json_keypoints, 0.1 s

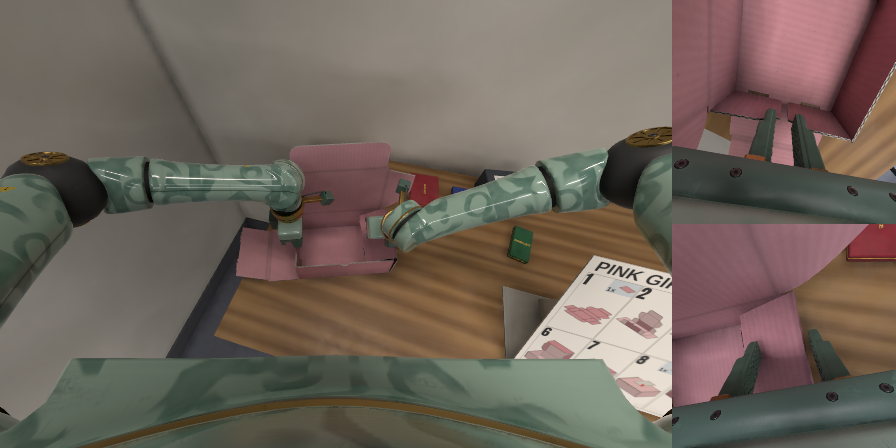R 458 -120 884, 53 4 -84, 7 -100 0, 54. L 425 98 879, 1 -1 -100, -100 -8 -1, 19. Base. Head 0 57. Camera 110 -1 1436, 54 0 -84, 0 -100 0
{"right": {"points": [394.2, -124.8, 985.4, 455.4, -82.7, 884.3, 461.0, -156.5, 884.0]}, "left": {"points": [423.3, 99.4, 998.9, 405.5, 96.3, 878.7, 444.6, 99.7, 879.2]}, "base": [0.0, 0.0, 0.000], "head": [0.002, 1.000]}

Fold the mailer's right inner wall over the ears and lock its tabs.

{"right": {"points": [394.7, -120.7, 975.2, 456.0, -82.8, 873.8, 461.0, -148.4, 873.6]}, "left": {"points": [423.7, 101.9, 987.9, 403.0, 98.8, 867.8, 446.2, 102.5, 868.1]}, "base": [0.0, 0.1, 0.000], "head": [0.004, 1.000]}
